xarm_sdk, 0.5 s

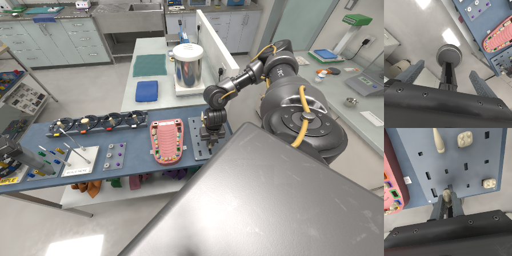R 306 -405 87, 0 0 -100, -62 -79 0, 18. L 370 112 463, 0 0 -100, 0 -100 0, 110. Base. Head -47 52. Camera 101 -55 717, 43 -45 -78, -73 -69 0
right.set_servo_cartesian([305.9, -405.2, 86.6, -179.7, -0.1, -38.1])
right.set_gripper_position(137)
left.set_servo_cartesian([370.0, 111.9, 462.9, 180.0, 0.0, 0.1])
left.set_gripper_position(850)
base.move(0.0, 0.0, 0.0)
head.move(-46.6, 51.6)

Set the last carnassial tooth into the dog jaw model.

right.set_servo_cartesian([417.9, -394.9, 105.9, -180.0, 0.1, -38.1])
right.set_gripper_position(0)
left.set_servo_cartesian([370.8, 112.3, 462.7, 180.0, 0.0, 0.1])
base.move(0.1, 0.0, 0.0)
